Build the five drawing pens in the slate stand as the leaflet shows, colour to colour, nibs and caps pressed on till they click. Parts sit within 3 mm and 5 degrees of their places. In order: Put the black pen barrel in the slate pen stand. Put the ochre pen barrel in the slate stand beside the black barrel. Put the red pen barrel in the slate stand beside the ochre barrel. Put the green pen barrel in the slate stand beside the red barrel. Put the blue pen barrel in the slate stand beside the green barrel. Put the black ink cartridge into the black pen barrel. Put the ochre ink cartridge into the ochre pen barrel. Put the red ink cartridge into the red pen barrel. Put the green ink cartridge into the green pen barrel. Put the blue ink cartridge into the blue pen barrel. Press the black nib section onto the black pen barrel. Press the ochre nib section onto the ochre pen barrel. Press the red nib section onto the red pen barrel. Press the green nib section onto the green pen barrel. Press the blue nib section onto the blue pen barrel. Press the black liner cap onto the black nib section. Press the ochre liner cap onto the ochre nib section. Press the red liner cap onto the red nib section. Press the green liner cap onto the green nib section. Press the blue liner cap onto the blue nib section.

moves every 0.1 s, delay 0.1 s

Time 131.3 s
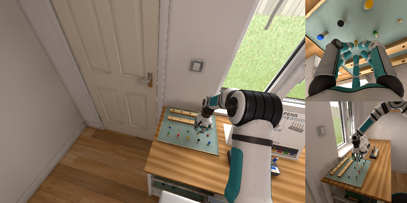C543 R582697388500600500513500599025t500480646i520494647m512517647r488517647l480493646e568567314

R501522499t500504500i495502500m497496500r503495500l504502500
R500511499t500504500i495502500m497496500r503495500l504501500
Rt500504500i495502500m497496500r503495500l504501500
Rt500504501i494502500m497496500r504495500l505501500
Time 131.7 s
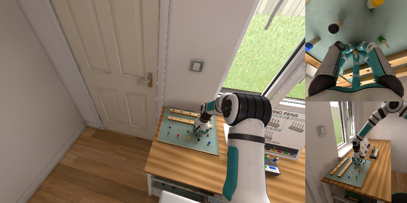C543 R582705387500600500513500599013t500485646i514496647m509512647r492511647l485495647e568571316

Rt500504501i494502500m497495500r504495500l505502500
Rt500499500i499500499m499499499r501499499l505502500
Rt500503498i494502497m497496497r504495497l504501498
Rt500507495i490503493m494492494r507491493l508503494
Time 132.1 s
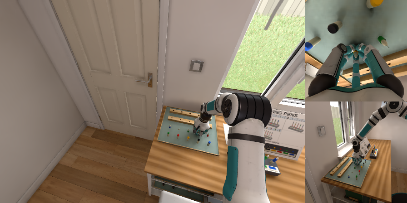C543 R582705388500600500513500599010t500486647i512496648m508510648r493510648l488496648e568571316

Rt500510495i485505491m492489492r509488491l511504492
R501498498
R501490498t500508496i488504493m493491494r507490493l510503494
R501480498t500507496m494491494l509503495
